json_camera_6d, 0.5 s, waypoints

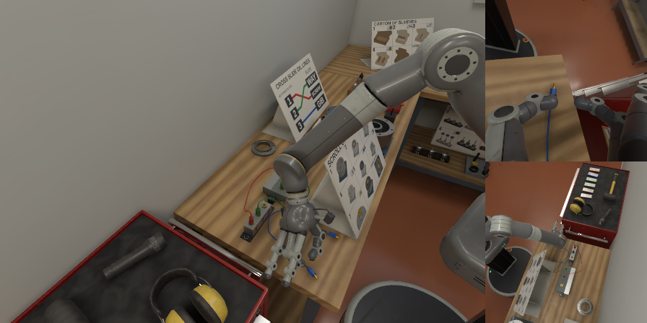R 181 282 758, 17 98 8, -76 18 -62, 26, tips 0 -26 158, 30 123 159, 0 24 160, -30 125 157. Camera 783, -4 -75 -66
{"arm": {"position": [0.181, 0.282, 0.758], "rotation": [0.626, -0.044, -0.778, -0.762, 0.179, -0.623], "gripper": 0.026, "thumb": [0.000, -0.026, 0.158], "index": [0.030, 0.123, 0.159], "middle": [0.000, 0.024, 0.160], "ring": [-0.030, 0.125, 0.157]}}

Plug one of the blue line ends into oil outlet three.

{"arm": {"position": [0.191, 0.293, 0.778], "rotation": [0.426, -0.121, -0.897, -0.843, 0.307, -0.442], "gripper": 0.026, "thumb": [0.000, -0.026, 0.158], "index": [0.030, 0.125, 0.157], "middle": [0.000, 0.024, 0.160], "ring": [-0.030, 0.125, 0.157]}}
